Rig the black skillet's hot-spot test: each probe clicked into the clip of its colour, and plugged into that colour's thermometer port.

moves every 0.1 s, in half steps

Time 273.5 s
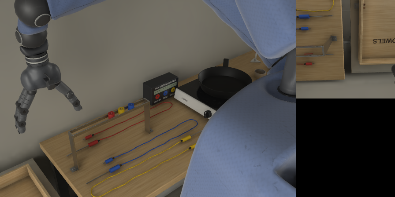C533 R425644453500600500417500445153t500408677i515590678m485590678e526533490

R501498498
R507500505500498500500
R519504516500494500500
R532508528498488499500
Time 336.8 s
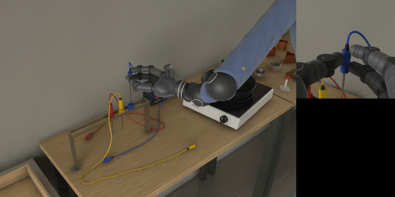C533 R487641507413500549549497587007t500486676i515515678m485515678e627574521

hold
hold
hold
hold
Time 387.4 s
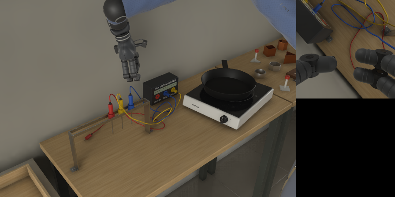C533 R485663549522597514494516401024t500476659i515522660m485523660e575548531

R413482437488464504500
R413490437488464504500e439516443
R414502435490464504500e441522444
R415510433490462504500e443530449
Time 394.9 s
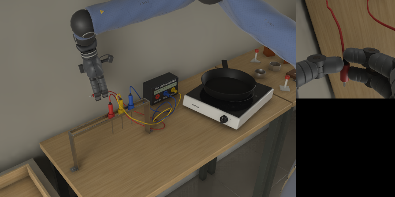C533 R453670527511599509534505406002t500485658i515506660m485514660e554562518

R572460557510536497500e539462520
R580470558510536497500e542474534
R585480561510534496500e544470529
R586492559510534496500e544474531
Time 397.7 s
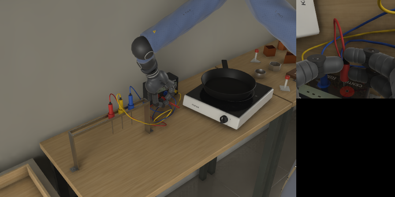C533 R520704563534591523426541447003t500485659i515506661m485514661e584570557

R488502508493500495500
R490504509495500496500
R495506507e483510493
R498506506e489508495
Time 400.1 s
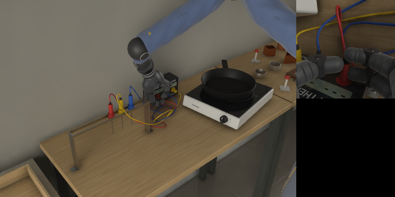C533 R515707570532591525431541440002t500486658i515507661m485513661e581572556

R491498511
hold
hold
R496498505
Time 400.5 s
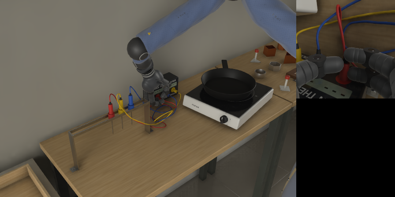C533 R515707570532591525431541440002t500486658i515507661m485513661e581572556

R500498500
R503498497
R504498495
hold
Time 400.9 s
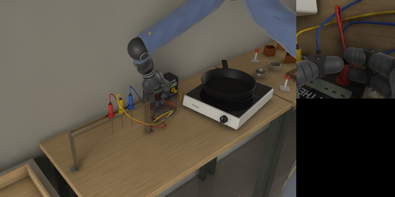C533 R515707570532591525431541440002t500486658i515506661m485513661e581572556

hold
R504498495
R505498493
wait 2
R505496493t500518488i500485490m500484490
Rt500507494i500497495m500494495
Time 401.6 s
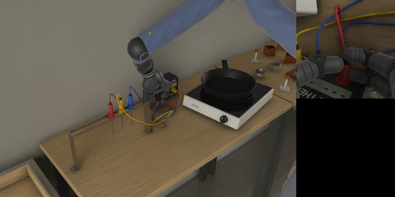C533 R515707569532591525431541440002t500486658i515506661m485513661e582571556

R503496493t500495500i500511498m500505498
R503494493t500490501i500516499m500509499
Rt500489502i500516500m500509500
Rt500493501i500509501
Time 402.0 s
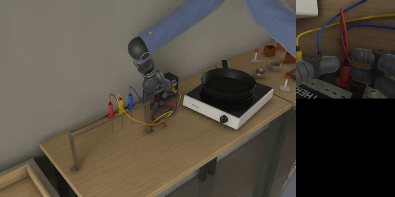C533 R516707569532591525431541440020t500478659i515520659m485521660e582571556

Rt500498500i500503501m500502501
hold
hold
R498490495
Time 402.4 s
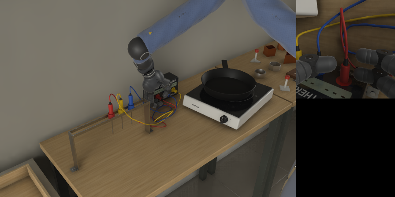C533 R516707569532591525431541440025t500475659i515523660m485523660e582571556

R494480493
R491472490e492488488
R491464490t500497500i500503500m500503500e493484484
R494448489t500488500i500511500m500512500e500478485
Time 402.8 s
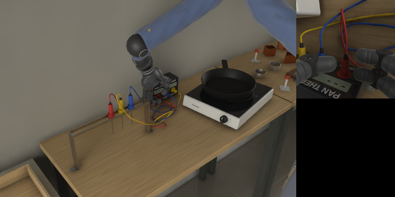C533 R514702568532591525431541440026t500475659i515524660m485523661e581568554

R498434488t500486506i500519512m500520512e503456471
R506420485t500479516i500523517m500523517e508434458
R515414480t500476516i500526514m500526514e518438466
R521412474t500473511i500519506m500519506e528448479
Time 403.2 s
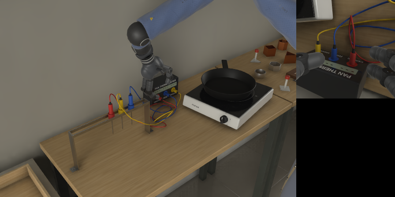C533 R515686565532591525431541440076t500452673i515550676m485550676e585555547

R527416470i500516502m500516502e531438467
R532418468t500490500e530430454
R534420464e533438462
R533426466e535454478
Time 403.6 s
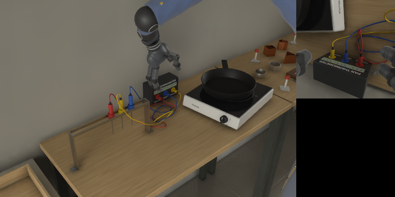C533 R522669558532591526431541440109t500433677i515565678m485565678e594540539

R532436470e534466486
R528448475e526472485
R522460479e516470476
R512476487e504480480
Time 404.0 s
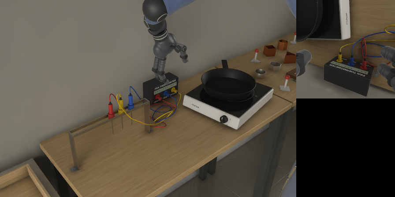C533 R528658554532591525431541440110t500433677i515565678m485565678e601532535

R503490493
hold
hold
hold
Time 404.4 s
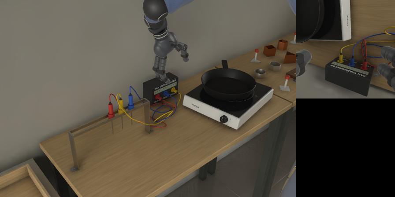C533 R528657553532591525431541440110t500433677i515565678m485565678e601531534

hold
hold
hold
hold
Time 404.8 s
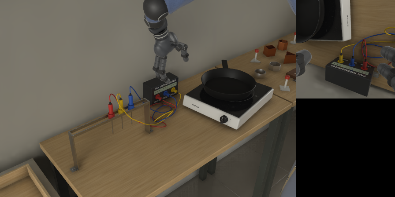C533 R528657553532591525431541440110t500433677i515565678m485565678e601531534

hold
hold
hold
hold
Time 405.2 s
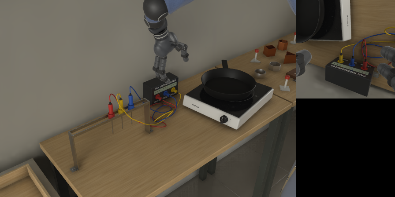C533 R528657553532591525431541440110t500433677i515565678m485565678e601531534

hold
hold
hold
hold
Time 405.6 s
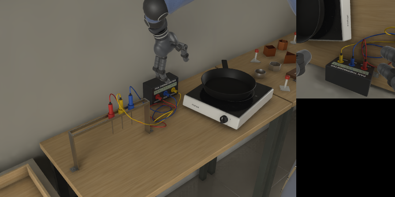C533 R528657553532591525431541440110t500433677i515565678m485565678e601531534

done
